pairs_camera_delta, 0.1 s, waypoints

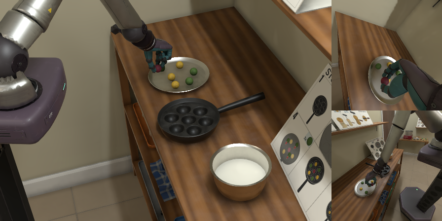R -30 -151 1887, 8 78 62, 56 -55 62, 19, tips 15 29 124, 24 61 126, 6 64 125, -10 40 60, -21 39 55. Camera 1120, -7 -78 -62

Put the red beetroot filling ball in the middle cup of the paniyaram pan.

position x=+58 y=+66 z=-139 rotation rx=+1.2 ry=+13.3 rz=+10.5 grip=-14 thumb thumb_x=+1 thumb_y=+6 thumb_z=-1 index index_x=-1 index_y=-4 index_z=-1 middle middle_x=+0 middle_y=-3 middle_z=-1 ring ring_x=+0 ring_y=+3 ring_z=-3 little little_x=+0 little_y=+2 little_z=-3
